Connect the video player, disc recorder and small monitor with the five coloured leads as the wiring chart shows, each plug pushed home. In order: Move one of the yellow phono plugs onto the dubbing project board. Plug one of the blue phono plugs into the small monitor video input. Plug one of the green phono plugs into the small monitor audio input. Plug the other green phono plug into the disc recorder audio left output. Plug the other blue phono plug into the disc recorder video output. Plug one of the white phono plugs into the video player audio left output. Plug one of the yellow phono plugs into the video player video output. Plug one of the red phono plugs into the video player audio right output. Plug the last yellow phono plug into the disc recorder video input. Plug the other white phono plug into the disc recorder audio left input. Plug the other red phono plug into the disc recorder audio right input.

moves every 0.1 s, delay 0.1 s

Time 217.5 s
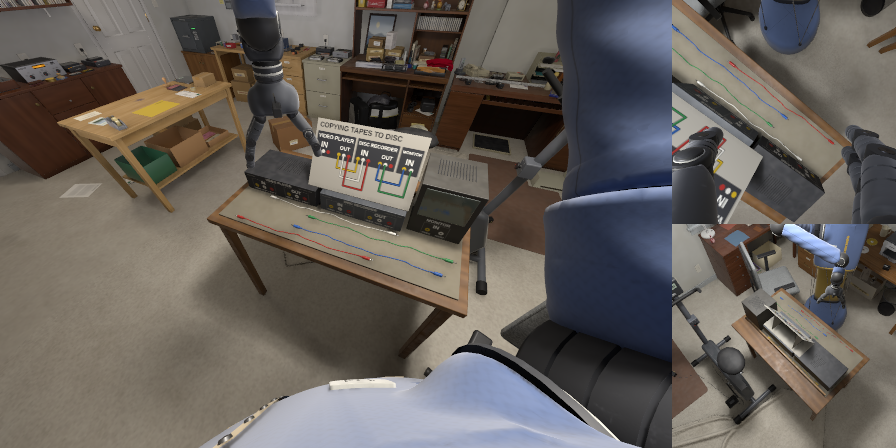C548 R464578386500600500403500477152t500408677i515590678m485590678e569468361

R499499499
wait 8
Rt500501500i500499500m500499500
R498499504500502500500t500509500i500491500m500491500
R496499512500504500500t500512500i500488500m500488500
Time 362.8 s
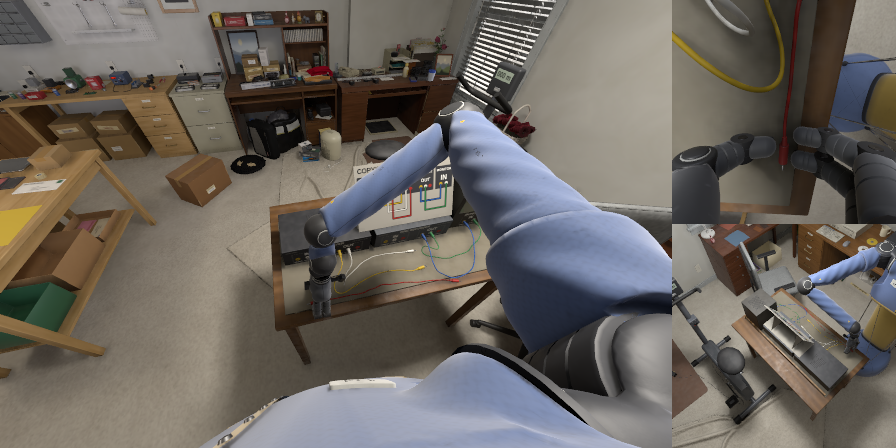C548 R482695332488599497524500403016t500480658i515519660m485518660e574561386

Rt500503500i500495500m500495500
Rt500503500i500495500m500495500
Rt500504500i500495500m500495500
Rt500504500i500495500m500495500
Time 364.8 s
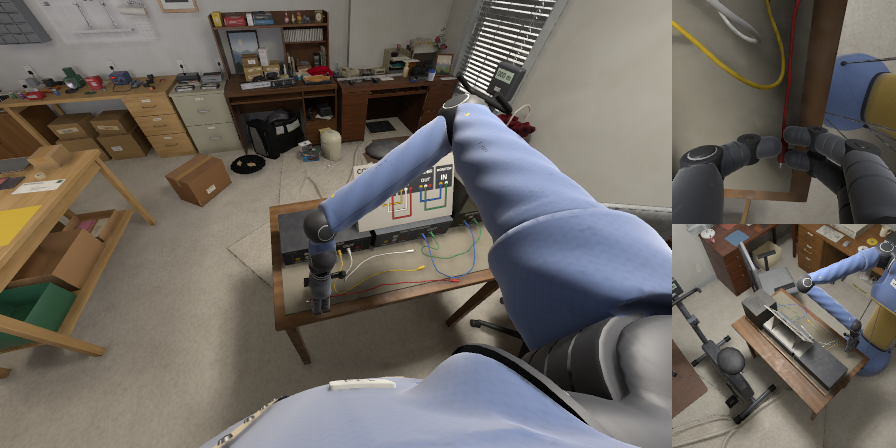C548 R482688333488599497524500403002t500486659i515509660m485512661e575555386

R514455506499505500500t500514491i500490494m500486492
R518451510499505500500t500516490i500489493m500485492e535459491
R517450514500505499500t500517489i500487493m500484491
R513453518500505499500
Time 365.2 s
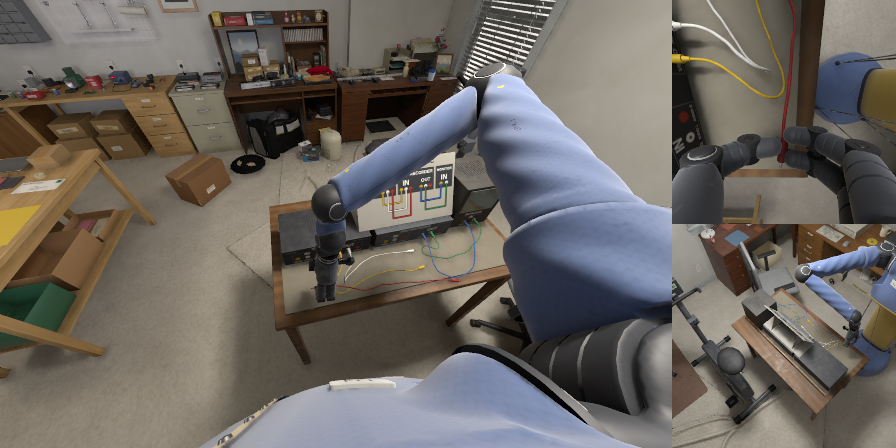C548 R488669336487599498516500401002t500486659i515509660m485512661e586539383

R507457525499505499500i500487492m500483490
R502459533499505499500e526468487
R498461538500504499500e519471488
R495462539500504500500i500488492m500484491e515474488
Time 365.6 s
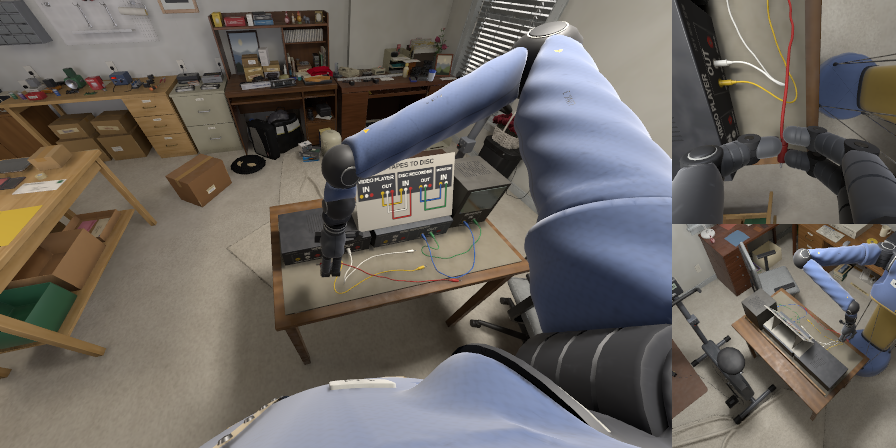C548 R492650348487599499508500400002t500486660i515508660m485512662e598523378

R490465536500505500500
R486470531500505499500t500515491i500490494m500486492
R476480522501505499500t500513492i500491494m500487493
R466489513501505500500
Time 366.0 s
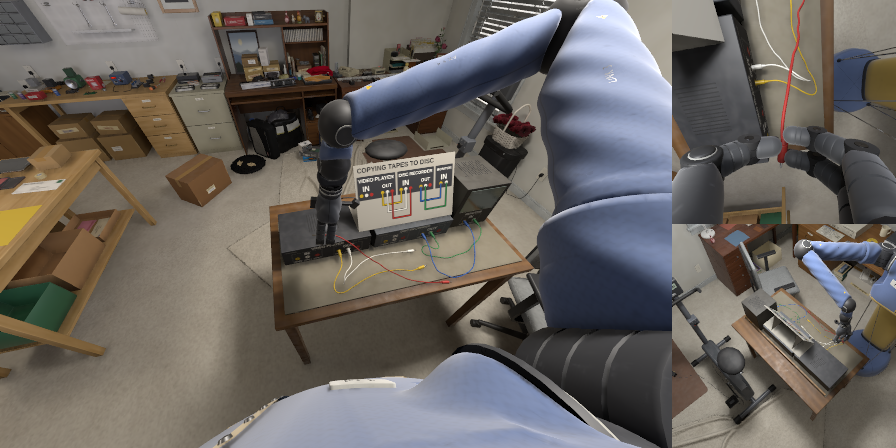C548 R488634364487599499501499400002t500486660i515508660m485512662e600512375

R460495507501505500500e464497510
R460498504500505500500e462498509
R468499501500503500500t500514491i500490494m500486493
R479499500501502500500t500513492i500491494m500487493
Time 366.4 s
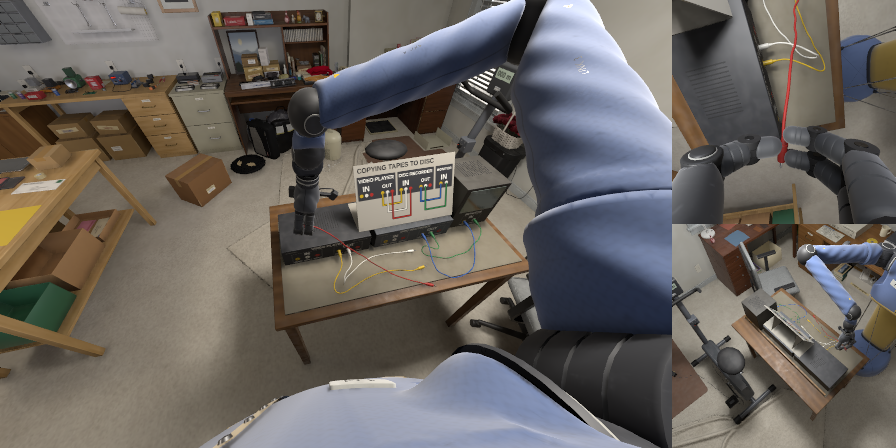C548 R473632368488599500494499400002t500486660i515508660m485512662e584510379

R490498500
hold
hold
R499499498
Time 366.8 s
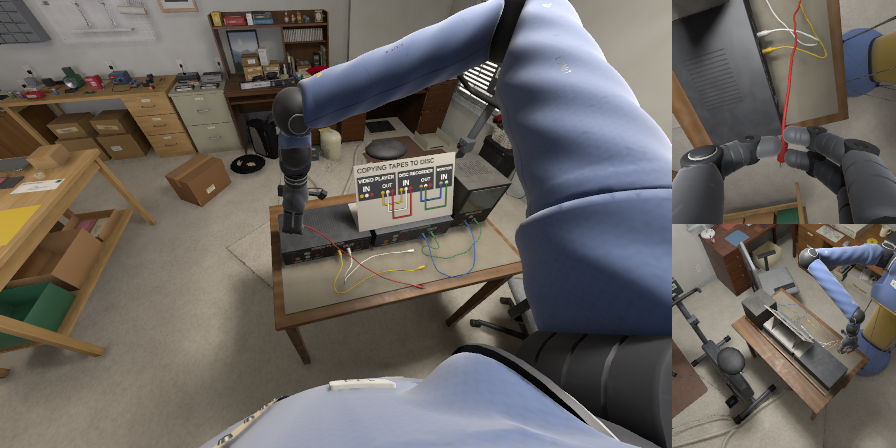C548 R467632369488599501492500400002t500486660i515508660m485512662e579510380

hold
hold
hold
hold
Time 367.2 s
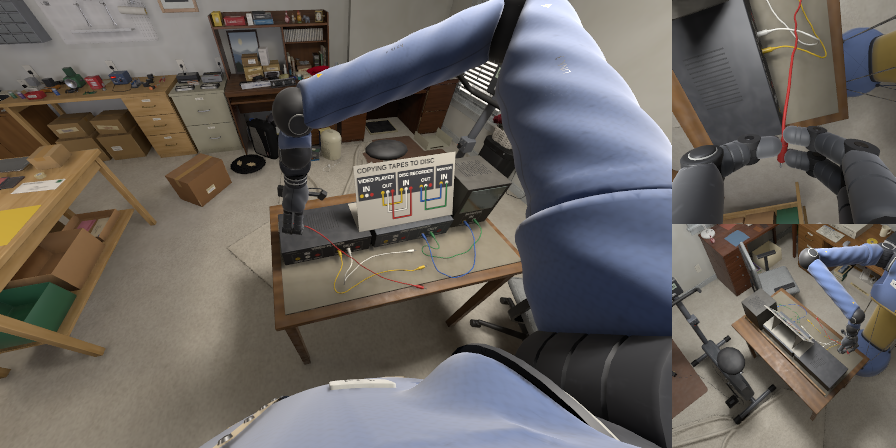C548 R467632369488599501492500400002t500486660i515508660m485512662e579510380

R506491497500500502500
R513482495501499503500
R524469493502499505500
R533459491501499507500e562486477
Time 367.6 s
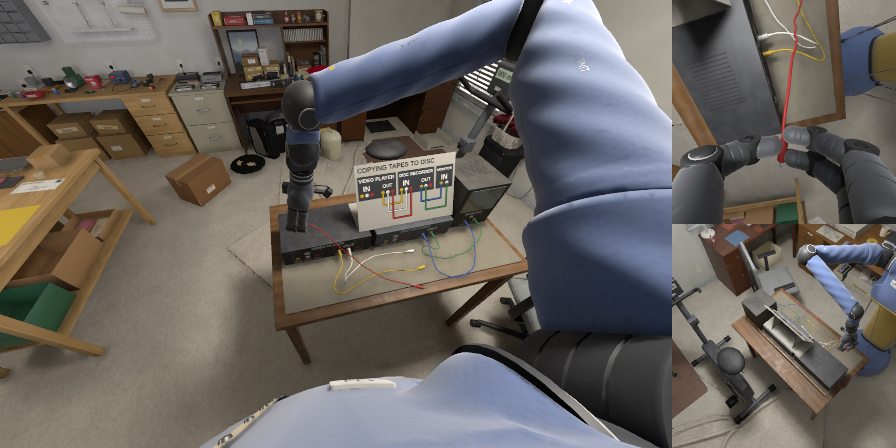C548 R472626367484599502493501400002t500486660i515508660m485512662e585509378

R538453489501498508500t500514491i500490494m500486492
R540450489502498508500t500516490i500489493m500485491
R539452489501498508500t500517489i500488493m500484491
R538453490500498508500t500518488i500487492m500483490e571499456
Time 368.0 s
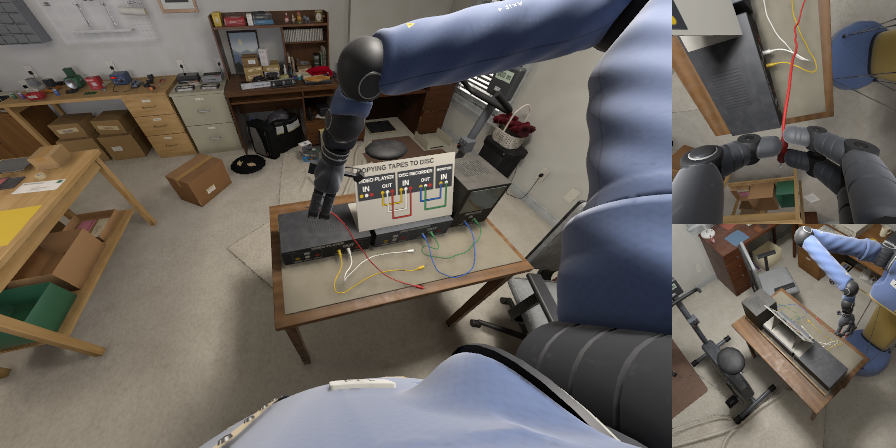C548 R488606364472596505495503400001t500486660i515508660m485512662e614503366

R538457490500498507500
R539461489501498507500
R540465490501498507500
R542467490500498507500
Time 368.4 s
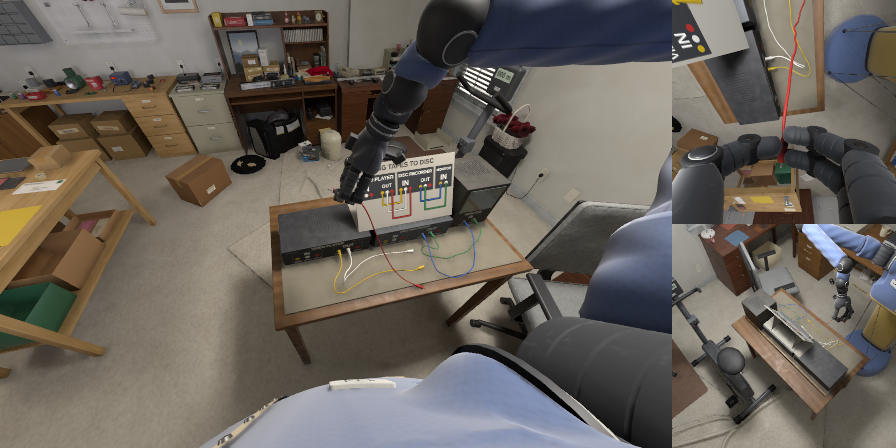C548 R506588360460592506497505400001t500486660i515508661m485512662e644505346

R542468490500498507500e555525444
R542469491500499507500e550528443
R543469490500499507500e545533443
R544472491500498507500
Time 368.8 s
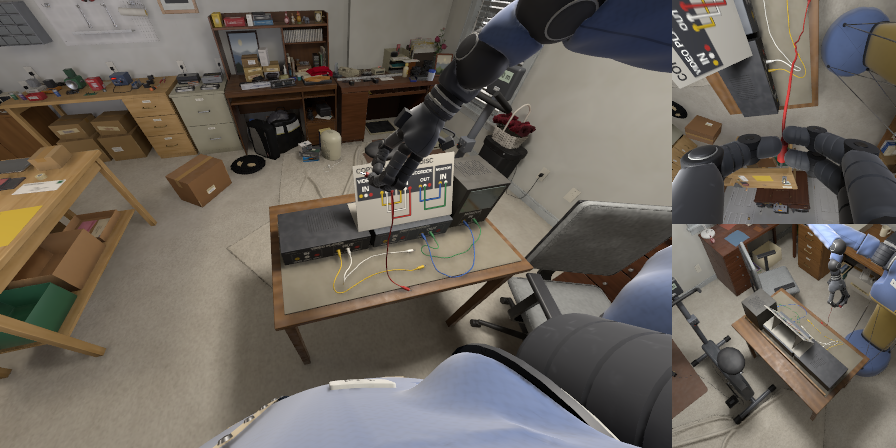C548 R525574356450586506498506400001t500486660i515508661m485512662e668515322

R544476491500498507500
R543480492500498508500
R543483492500498508500
R543485492500498508500
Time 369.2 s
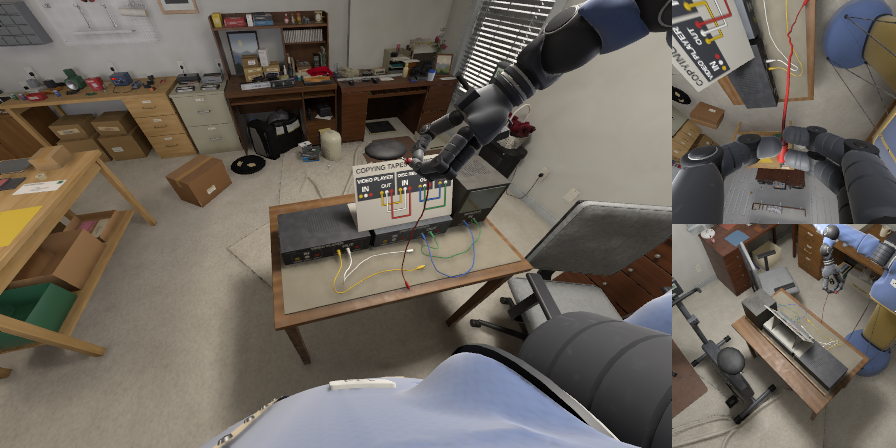C548 R544564353439579505500507400001t500486660i515508661m485512662e683533298

R542485493500498508500
R538484493500499507500
R532483493500499505500
R524481494499499503500e503515486
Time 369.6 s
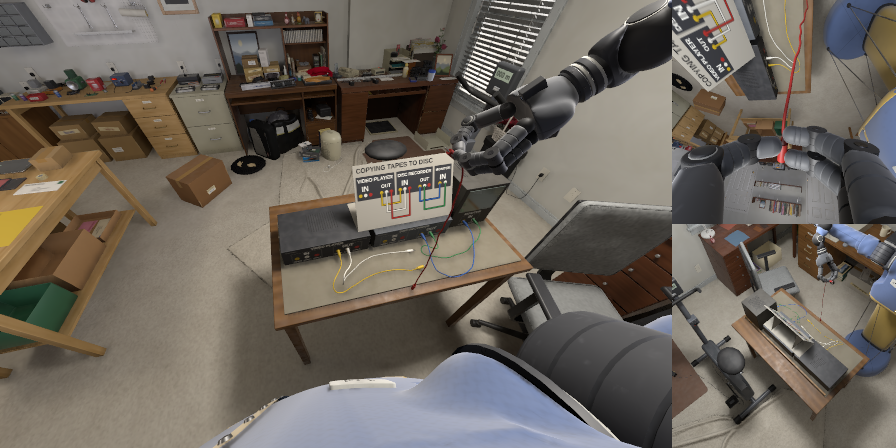C548 R562558350430571505501508400001t500486660i515508661m485512662e690549279

R515480495499499501500e501506497
R508483497e500501500
R505488497
R504493499
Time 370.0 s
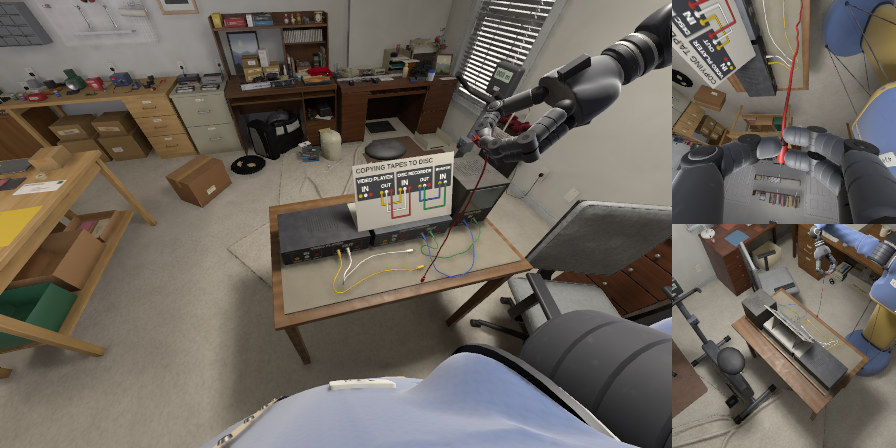C548 R569550348429570504502508400001t500486660i515508661m485512662e691552276

R506496501t500514491i500490494m500486492
R511499504i500491494
R516499507
R515498506
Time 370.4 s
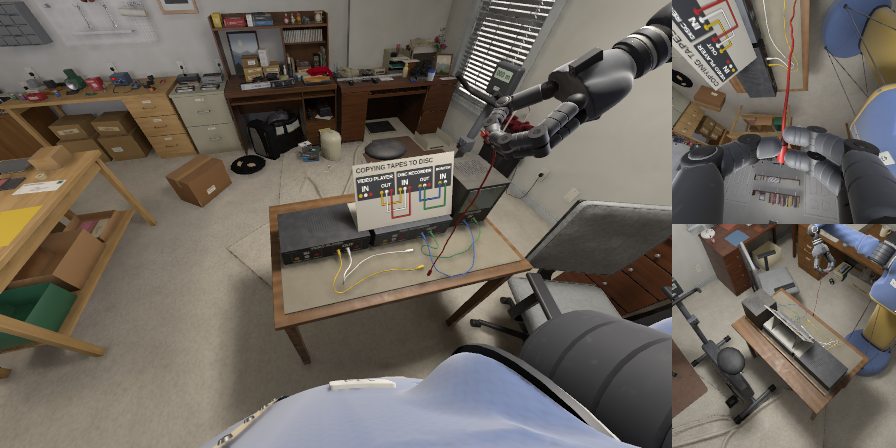C548 R573549350429570504502507400001t500486660i515508661m485512662e691552276

R510498503i500490494
R507499502e501500495
R506499502i500491494e502497493
R506498502m500486493e502495492
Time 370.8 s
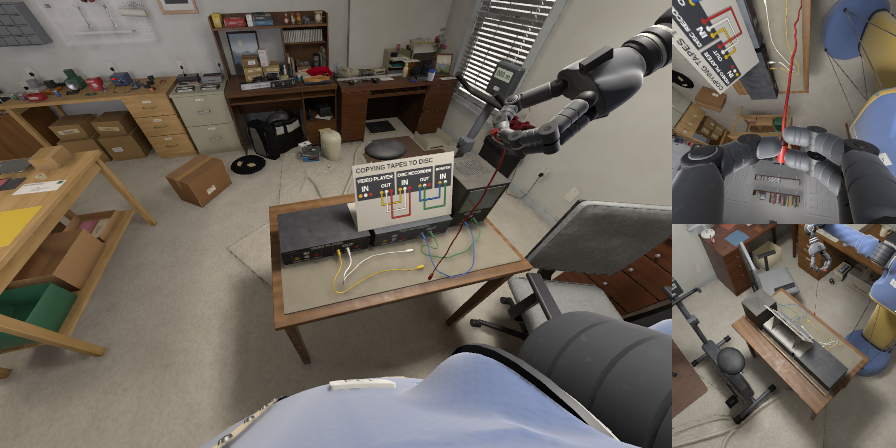C548 R578549352429570504502507400001t500486660i515508661m485512662e691552275

R507498502e502496492
R507499503e502496492
R507499503e501495491
R508498502e501494490
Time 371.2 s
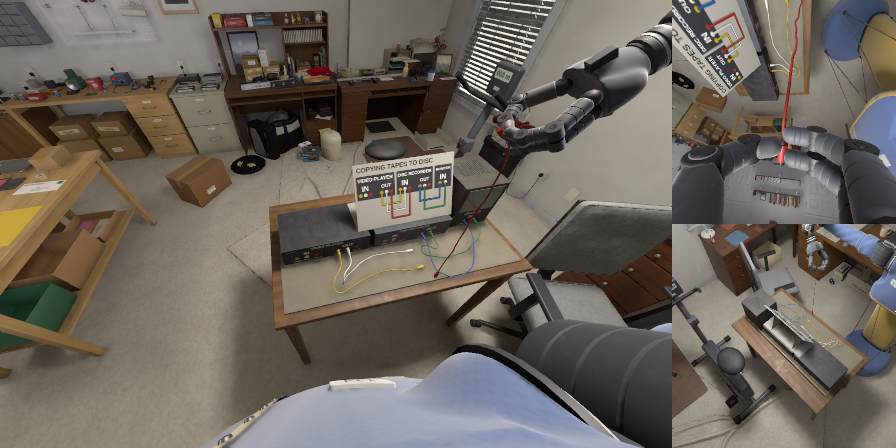C548 R582550354429570503502507400001t500486660i515508661m485511662e691549273

R508498502e502495492
R508498503e500494492
R508498503e502493491
R508499503500501499500e502493491
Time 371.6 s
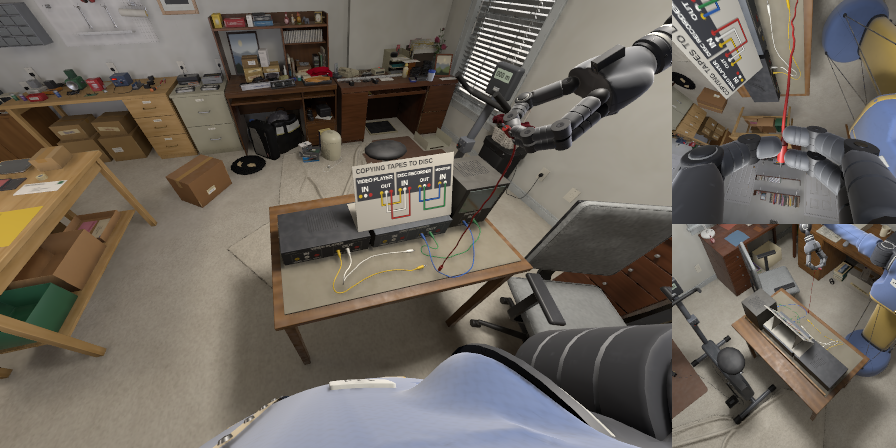C548 R586550356429570503502507400001t500486660i515508661m485511662e692547270

R509498503e501492491
R510499503e501491490
R511499504e501490490
R512498505e501491492
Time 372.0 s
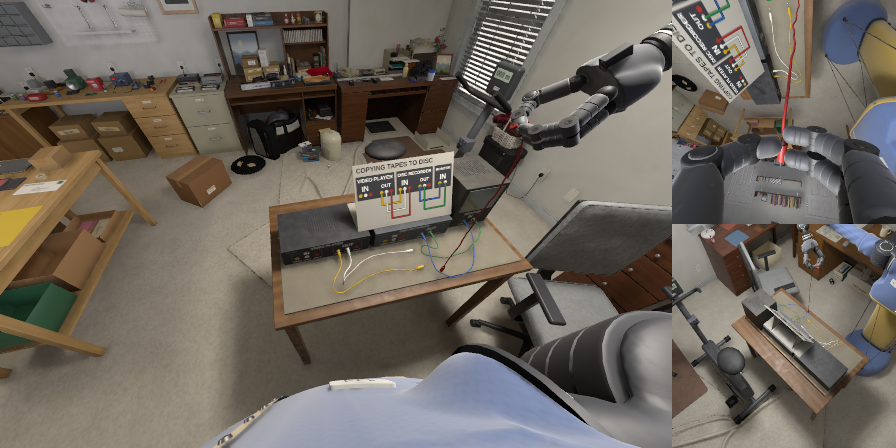C548 R591550358429570504501507400001t500486660i515508661m485511662e692543267

R512498505e501490492
R513498505e500488492
R514499505e500487491
R514499506e500484490
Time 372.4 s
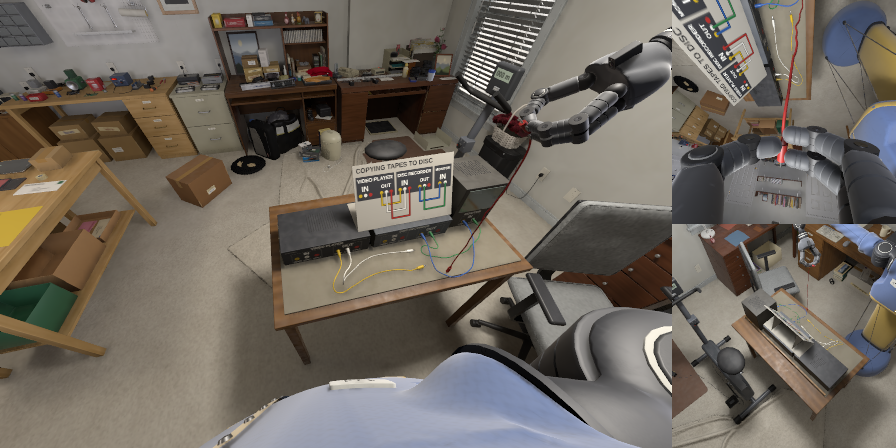C548 R597550361429570504501507400001t500486660i515508661m485511662e692538265

R516498506e499482491
R518498507e499483492
R518499508e499482492
R519498508e498479493
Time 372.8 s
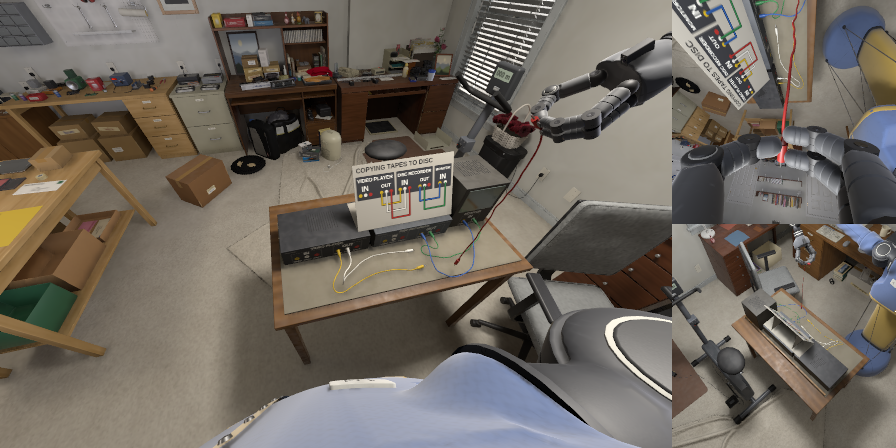C548 R605549365429570504501507400001t500486660i515508661m485511662e692532262

R519499508e497478494
R514506506e497478490
R508513503e497478486
R504517500e497480484
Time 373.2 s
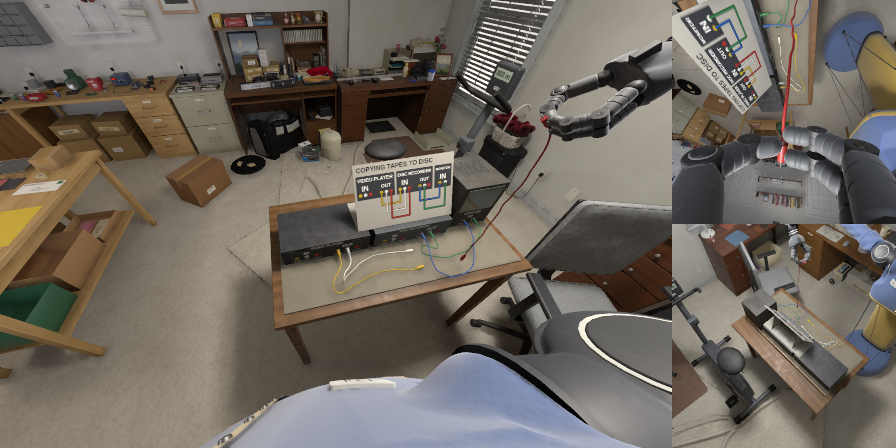C548 R613552369429570503502507400001t500486660i515508661m485511662e690523260

R501518498t500515490i500489493m500485491e497482484
R499517498t500517489i500488493m500484491e497483485
R499516498t500518488i500487492m500483490e497484487
R499515498e498490491
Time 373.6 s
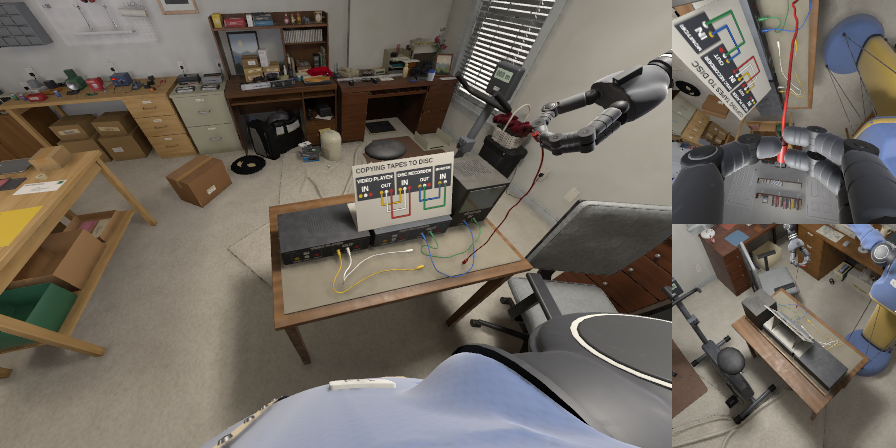C548 R613560369429570503502506400001t500486660i515508661m485511662e689515254

R499513498
R499507498t500516490i500489493m500485491
Rt500514491i500491494m500486492
hold
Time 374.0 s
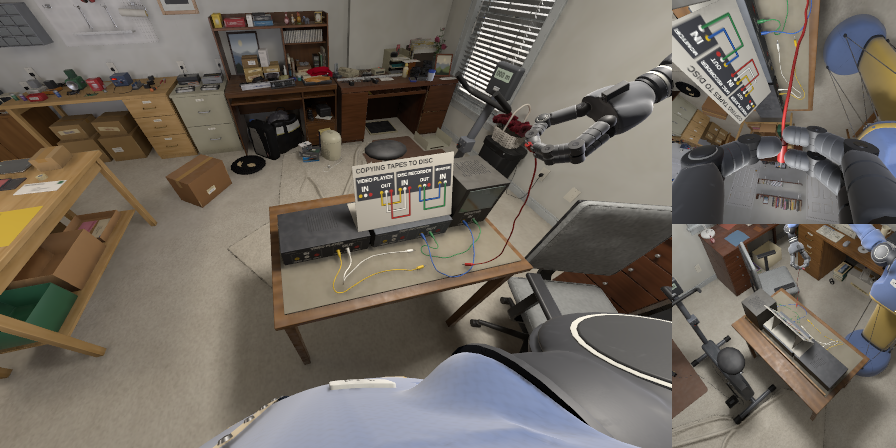C548 R613566369429570504501507400001t500486660i515508661m485512662e689513252

hold
hold
hold
hold
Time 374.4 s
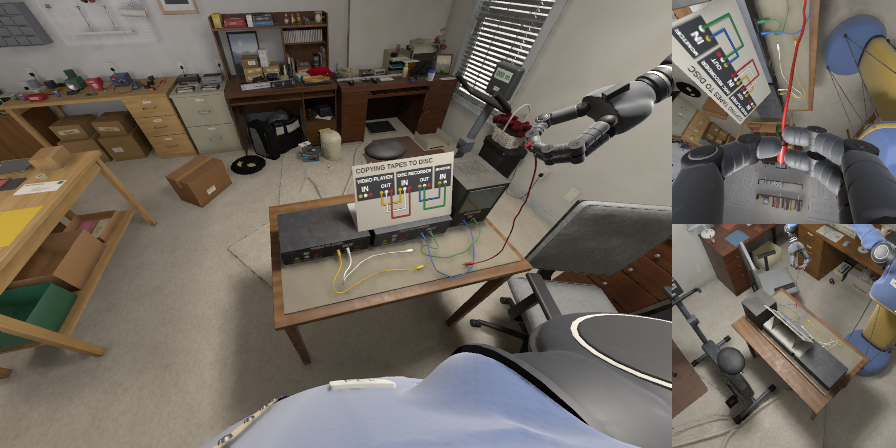C548 R613565369429570504501507400001t500486660i515508661m485511662e689513251

hold
R493498498
R486496497
R477494495499499499500
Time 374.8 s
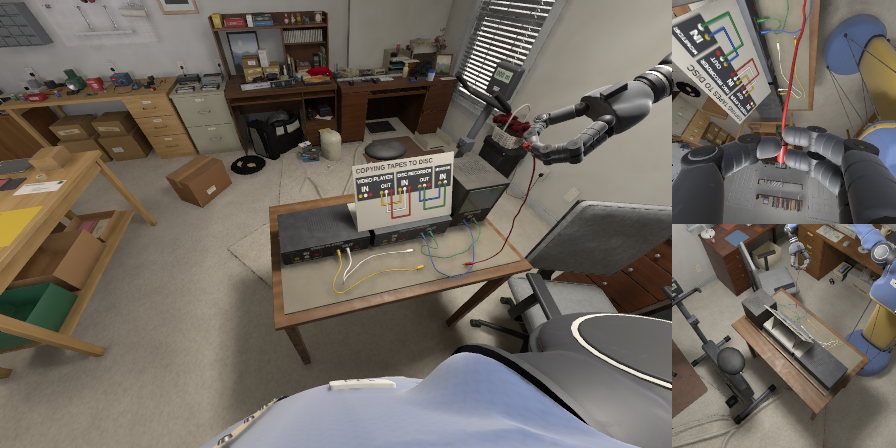C548 R611565369429570504501507400001t500486660i515508661m485511662e689514252

R468493493
R463493492499499499500
R462493491499499499500i500490494
R460495491498499500500
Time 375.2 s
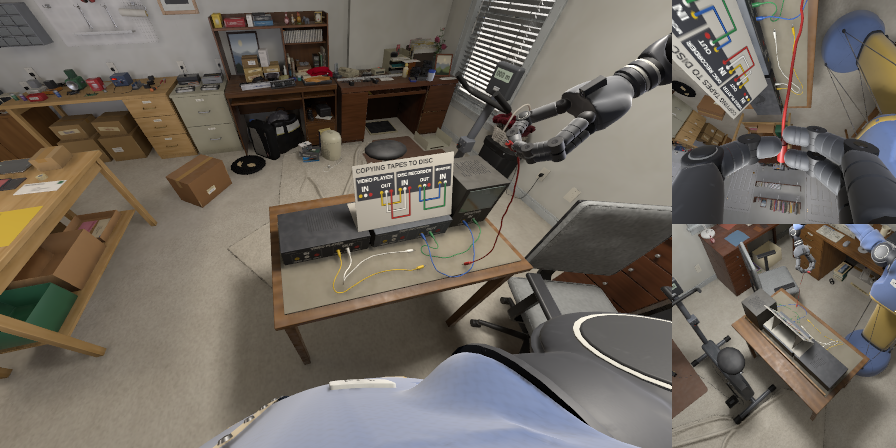C548 R598563366430572502503505400001t500486660i515508661m485511662e690518255

R459498491498499500500t500516489i500489493m500484491
R458506490498498499500t500518488i500488492m500483490
R456514489497497498500i500487492
R454519487497497498500t500517489i500488493m500484491e498529534
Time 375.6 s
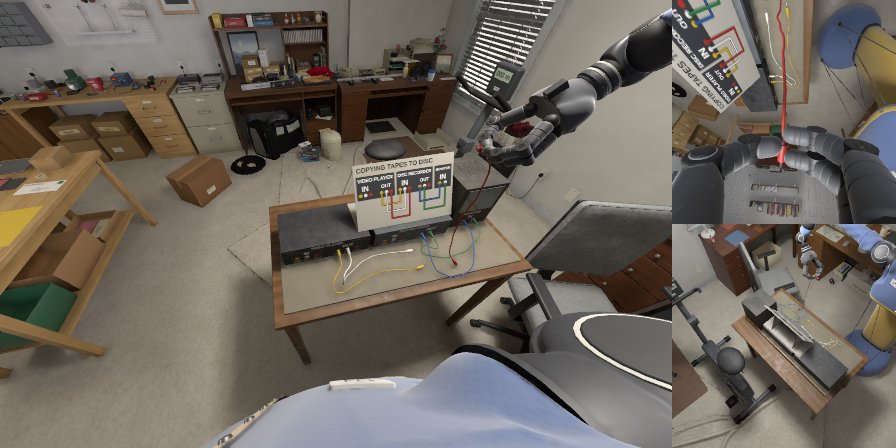C548 R580565362432573498505502400001t500486660i515508661m485512662e690525265

R453523487497497497500t500514491i500491494m500486492
R454525486497497497500i500490494
R455528486497498497500
R458532486497498495500t500516490i500489493m500485492
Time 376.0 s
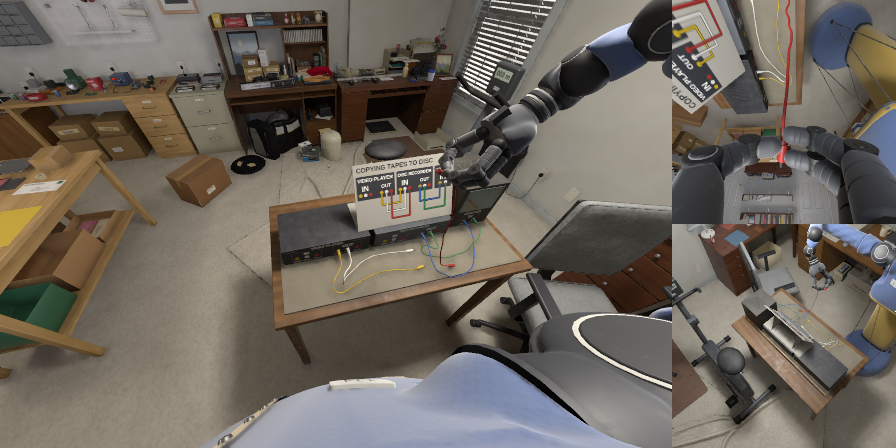C548 R560576357435576492509497400001t500486660i515508661m485511662e688542284

R462538486497499494500t500515491i500490494
R465543487497500493500
R467545486497500492500t500516489i500489493m500484491e480534536
R469544487498501493500t500518488i500487492m500483490e482520530
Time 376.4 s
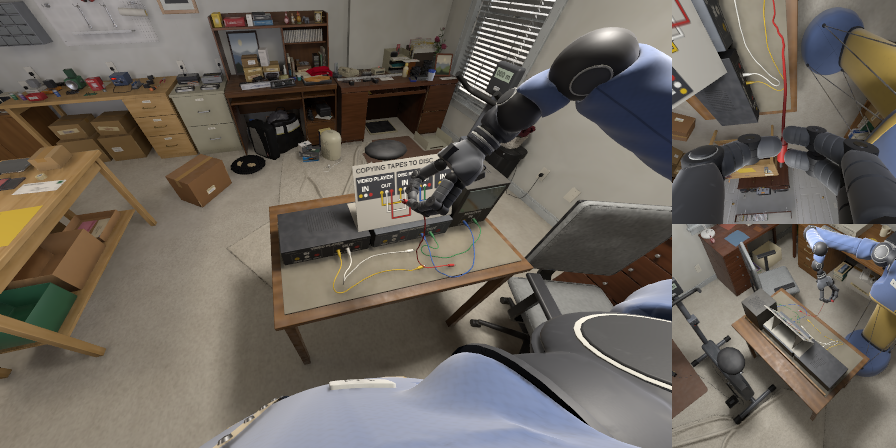C548 R544595351443581487509491401001t500486660i515508661m485511662e680562306

R471539488498501493500t500519487i500487491m500482489e486508524
R479528490498501495500e490500517
R487517494499501497500e495495509
R494508496500500498500e500494502
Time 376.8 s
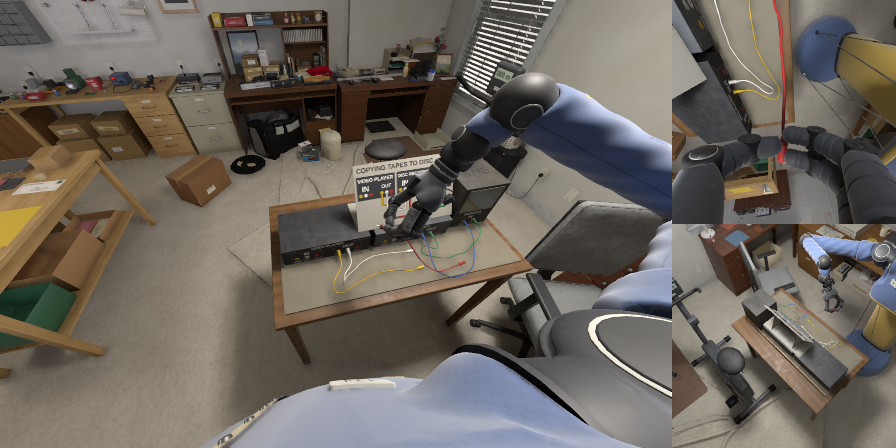C548 R534611347450585485507487401001t500486660i515508661m485512662e672569319

Re502497498
Rt500517488i500488492m500483490
Rt500514491i500490494m500486492
hold
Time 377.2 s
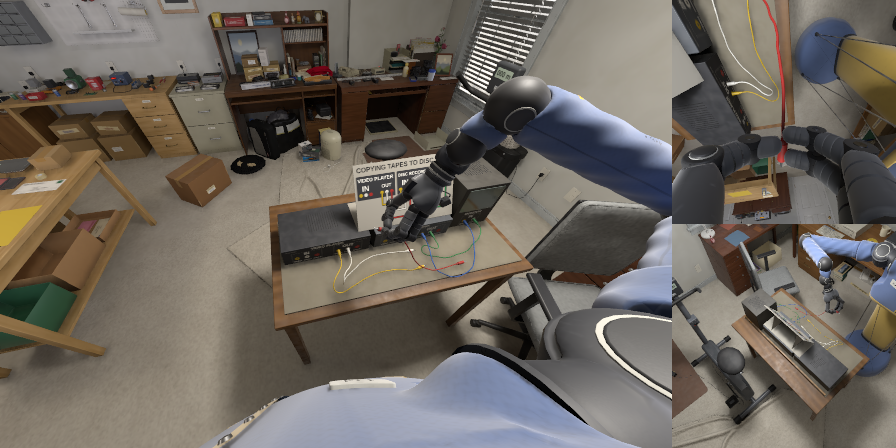C548 R533612347451586485507487401001t500486660i515508661m485511662e671567321

hold
R494505496500500499500e500498500
R489514492500500497500e495497508
R481526488501500494500e486497521
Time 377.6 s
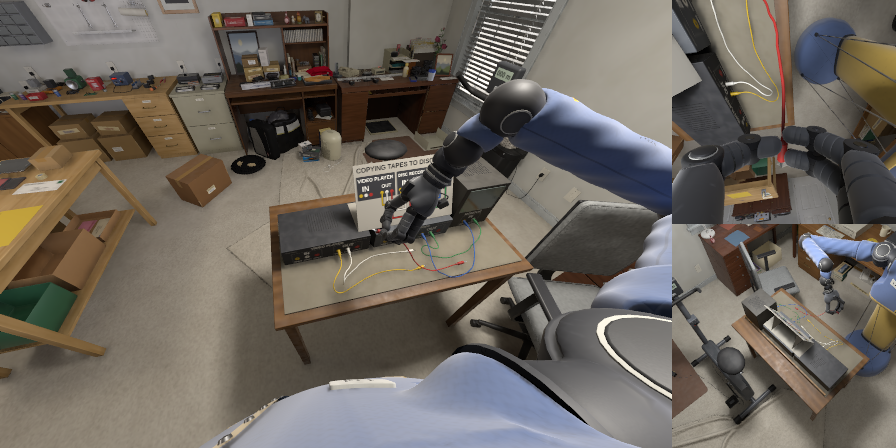C548 R531614346452586485507486401001t500486660i515508661m485511662e671568322

R474536485501499492500t500515490m500485492e476499533
R469542483501499491500t500516489i500489493m500484491e468496541
R468544481501500490500t500518488i500487492m500483490e461493546
R468542481502501490500t500519487i500487491m500482489e456490548
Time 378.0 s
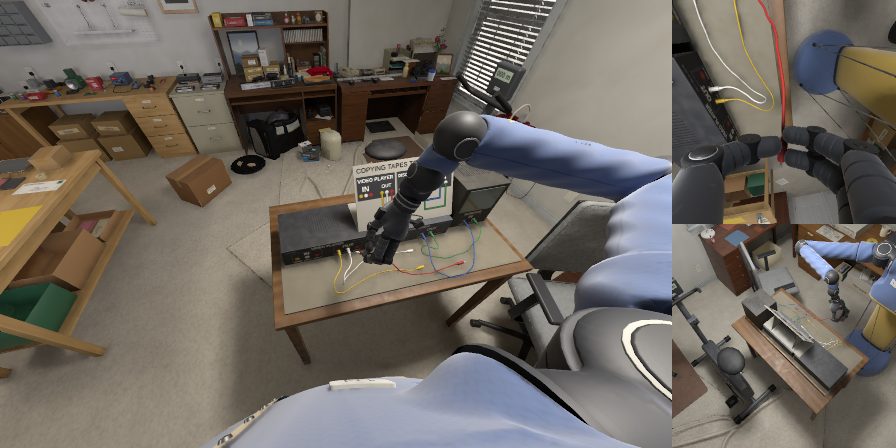C548 R520632339463592485507486401001t500486660i515508661m485511662e659567338

R467539483503502491500e451488548
R468536485503503492500e448487545
R468534487503504493500e443493541
R469532488503505493500e442507536
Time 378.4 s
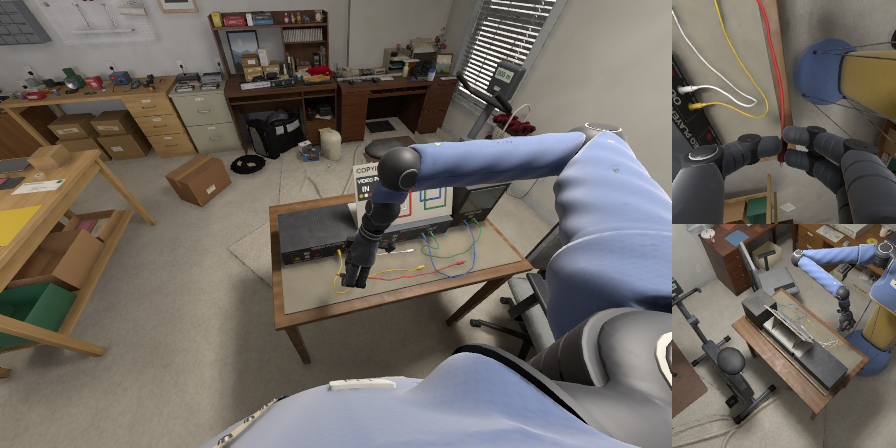C548 R506650333475596489501489401001t500486660i515508661m485511662e636563360

R469532488503505493500e439516532
R476529493502508494500e450511523
R488522502501513495500e471497513
R506513512500518496500e499480503
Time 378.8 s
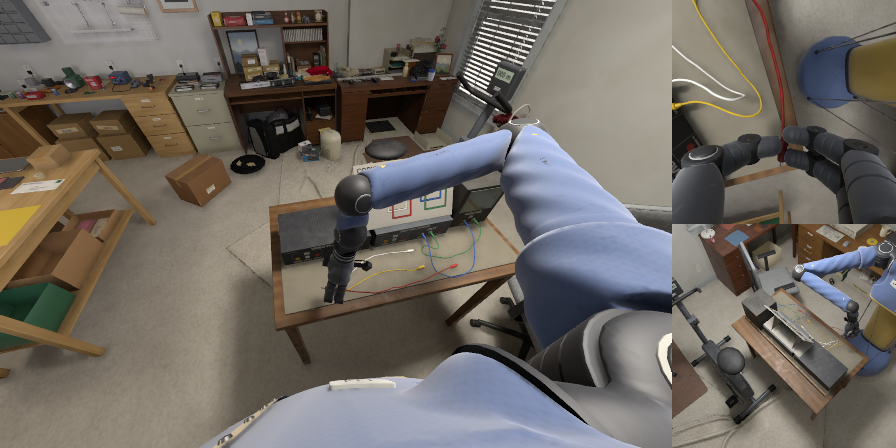C548 R496664330484598494489492401001t500486660i515508661m485512662e609566375

R521505522499523498500e525474491
R529501528498526499500e544485481
R531500530498526499500e548494477
R531503532498525500500e548499473
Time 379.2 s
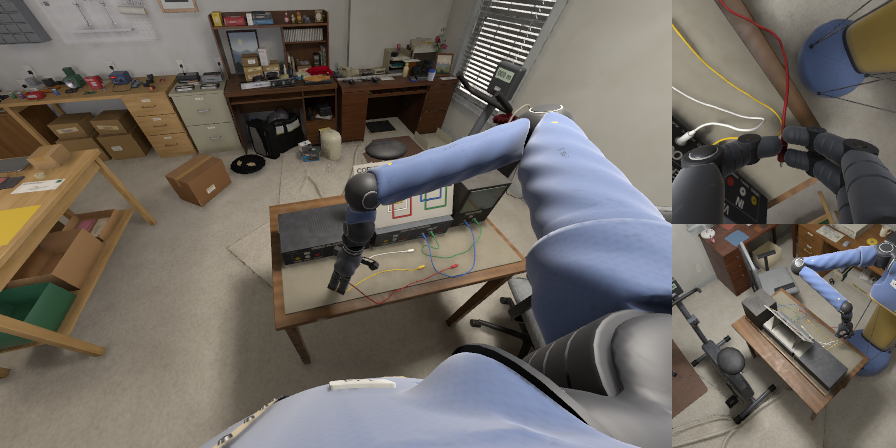C548 R505667341485599497454490411001t500486660i515508661m485511662e616558373

R531507533499523500500e547503472
R532510534500522500500m500482490e542504472
R531512534500522500500t500515490i500490494m500485492e538505473
R525516531500521501500e530506477
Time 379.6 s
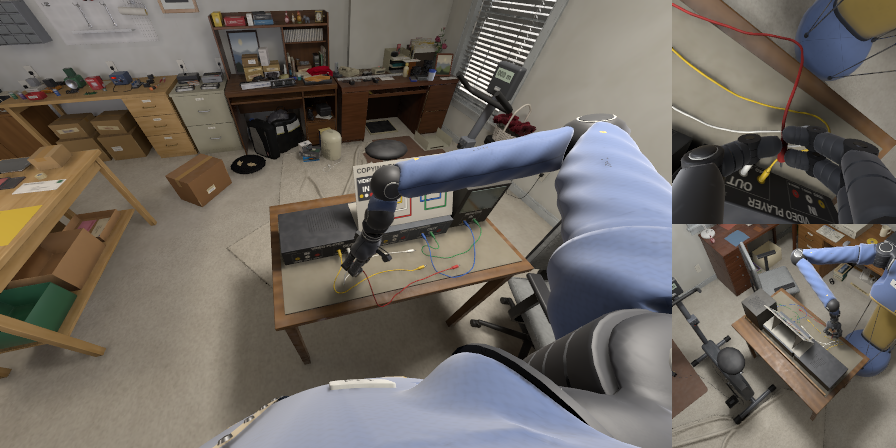C548 R519671356484599500426488434001t500486660i515508661m485511662e634558362

R516520527500521501500e520514483
R506522522501521501500t500516489i500489493m500484491e509520490
R498523517501520501500t500518488i500487492m500483490
R495519511501515500500t500519487i500487491m500482489
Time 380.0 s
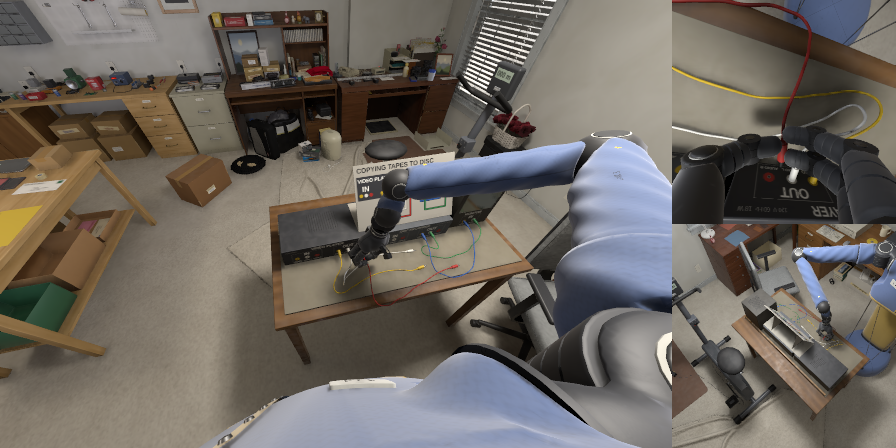C548 R525681369483599504409486461001t500486660i515508661m485511662e642564355

R495513506501510500500
R497506502501506500500t500518487
R499501499t500517489i500488493m500484491
Rt500514491i500490494m500486492
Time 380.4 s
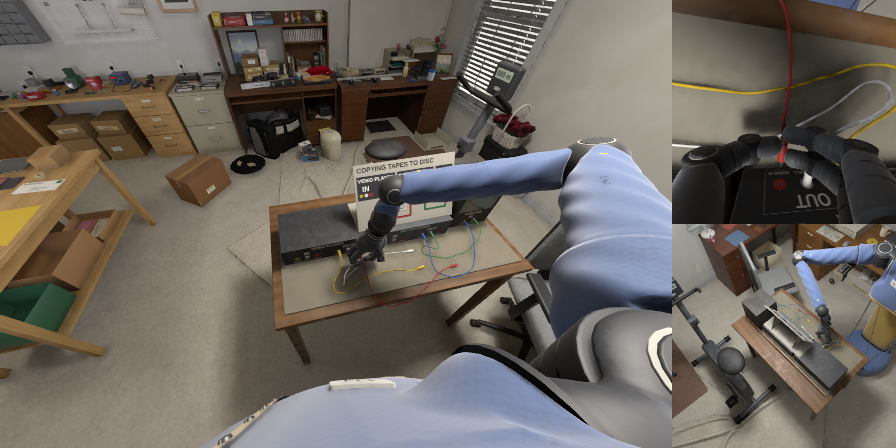C548 R524686371484598507404486474001t500486660i515508661m485511662e640568356

hold
hold
hold
hold
R497499505503501501500
